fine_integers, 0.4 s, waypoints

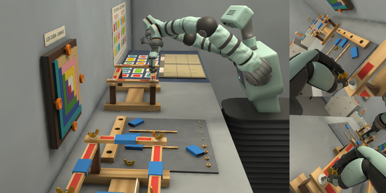R 598 -152 211, 0 0 -100, -22 98 0, 9, tips 14 28 104, 18 49 105, 3 49 105. L 593 152 209, 0 0 -100, -7 -100 0, 8, tips 12 -27 104, 18 -48 105, 4 -49 105. Base. Camera 513 1709 625, 7 -94 -33, -100 -8 0
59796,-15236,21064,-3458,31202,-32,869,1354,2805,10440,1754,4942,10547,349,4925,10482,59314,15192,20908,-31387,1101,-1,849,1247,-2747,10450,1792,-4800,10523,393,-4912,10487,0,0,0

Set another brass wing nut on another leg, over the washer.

59810,-15161,20598,-3458,31205,-35,0,1432,3797,10145,1698,4238,10313,335,4710,10371,59220,15154,20055,-31389,1104,2,0,1283,-3794,10139,1713,-4132,10309,420,-4419,10248,-5,13,-2
